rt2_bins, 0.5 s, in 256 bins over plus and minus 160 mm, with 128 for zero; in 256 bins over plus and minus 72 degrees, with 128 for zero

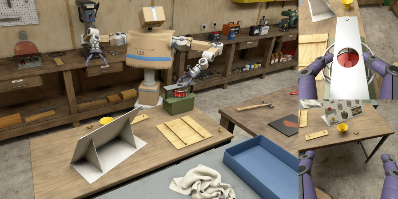R 441 -319 319, 75 32 -57, 40 -92 1, 126, tips 0 -74 146, 0 74 147. L 420 324 208, 51 -64 -58, -78 -63 0, 51, tips 0 34 146, 0 -34 146. Base. Camera 1924 411 924, -85 -18 -49, -21 98 1

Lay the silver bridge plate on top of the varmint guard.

0 128 128 128 128 128 128 0 128 128 128 128 128 128 129 128 119 128 128 128 181 128 128 128 128 128 128 128 128 128
